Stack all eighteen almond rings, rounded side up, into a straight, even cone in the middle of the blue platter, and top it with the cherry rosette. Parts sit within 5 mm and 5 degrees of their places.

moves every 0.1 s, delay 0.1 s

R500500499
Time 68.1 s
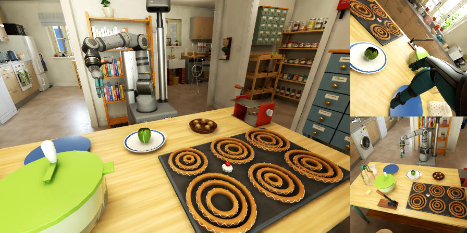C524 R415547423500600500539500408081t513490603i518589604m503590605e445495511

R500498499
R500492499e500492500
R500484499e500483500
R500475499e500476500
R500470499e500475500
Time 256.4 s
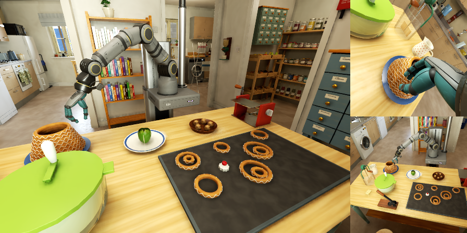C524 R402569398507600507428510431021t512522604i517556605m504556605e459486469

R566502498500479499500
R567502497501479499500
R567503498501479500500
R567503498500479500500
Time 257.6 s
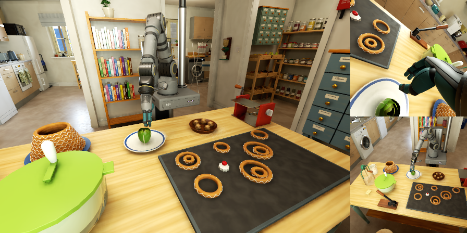C524 R474573397500600510498510401021t512522604i517556605m504556605e476474479

R566508498500479500500
R566509498500479500500
R566509498500480500500
R566509498500480499500
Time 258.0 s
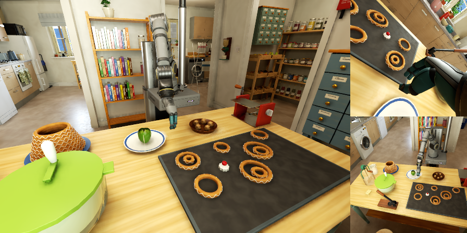C524 R498576397497599510524510403021t512522604i517556605m504556605e479475476

R566509498500480499500
R565510498500479499500
R565511498500479500500
R565511498500479500500
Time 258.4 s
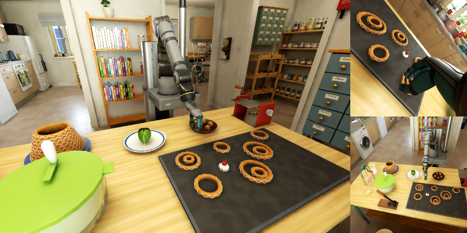C524 R522580396495599509548510413021t512522604i517556605m504556605e484479469

R565511498500480500500
R565511498500480499500
R565512499500480499500
R565513499499480499500e518532475
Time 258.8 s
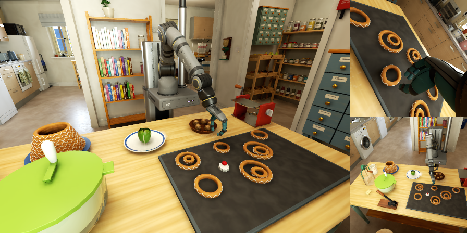C524 R546584396493599508568511428021t512522604i517556605m504556605e491486461

R564513499499480499500e520535476
R557514498499482499500e521536479
R549513498500484499500
R535513499500489499500
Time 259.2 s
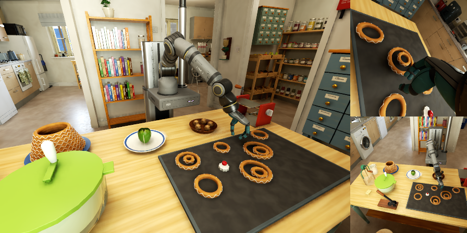C524 R568589396491599506584510446021t512522604i517556605m504556605e499498452

R522510499500493499500
R510506500
R503502500499498500500
hold
